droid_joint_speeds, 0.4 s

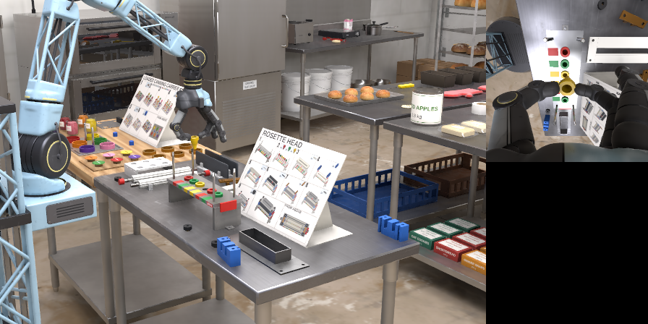R joints -29 14 -30 115 9 53 -1, 600 25 244, 0 1 -100, 100 -10 0, 24, tips 0 -25 157, 30 95 176, 0 23 159, -30 95 176. Torso joints 530. Base. Camera -588 -1901 841, 56 78 -29, 81 -59 0

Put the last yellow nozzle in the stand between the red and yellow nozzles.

[0.37, 0.24, 0.05, 0.19, 0.21, -0.38, -0.55, 0.93, 0.000, 0.000, 0.000, 0.000, 0.000, 0.000, 0.000, 0.000, 0.000, 0.000, 0.000, 0.000, 0.000, 0.000, 0.000, 0.000]
